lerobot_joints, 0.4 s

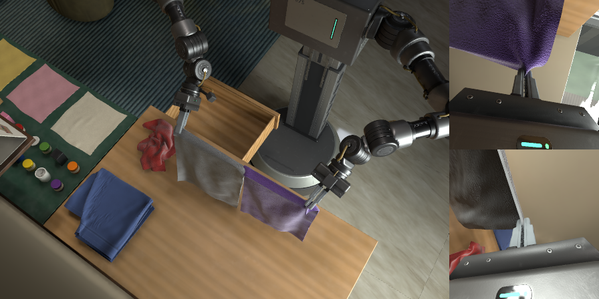R joints 112 33 -117 106 -37 -36 -123, 705 -181 1252, 84 18 -52, 52 0 85, 3. L joints 100 53 -99 105 -38 -29 -56, 704 302 1251, 83 -18 -52, 16 98 -10, 4. Torso joints 894. Base. Camera 1197 355 2482, -37 -27 -89, -54 84 -3
{"right_j1.pos": 111.6, "right_j2.pos": 33.3, "right_j3.pos": -116.9, "right_j4.pos": 105.7, "right_j5.pos": -37.3, "right_j6.pos": -36.2, "right_j7.pos": -123.0, "right_grip.pos": 3, "left_j1.pos": 99.6, "left_j2.pos": 53.0, "left_j3.pos": -98.9, "left_j4.pos": 104.5, "left_j5.pos": -37.8, "left_j6.pos": -29.1, "left_j7.pos": -56.1, "left_grip.pos": 4, "t1.pos": 894.3, "forward.pos": 0.0, "left.pos": 0.0, "turn_left.pos": 0.0}

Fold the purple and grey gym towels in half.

{"right_j1.pos": 111.3, "right_j2.pos": 33.1, "right_j3.pos": -116.4, "right_j4.pos": 104.0, "right_j5.pos": -36.6, "right_j6.pos": -36.7, "right_j7.pos": -124.8, "right_grip.pos": 0, "left_j1.pos": 99.5, "left_j2.pos": 52.4, "left_j3.pos": -98.9, "left_j4.pos": 102.9, "left_j5.pos": -36.5, "left_j6.pos": -29.7, "left_j7.pos": -57.7, "left_grip.pos": 3, "t1.pos": 894.6, "forward.pos": -0.1, "left.pos": 0.0, "turn_left.pos": 0.0}
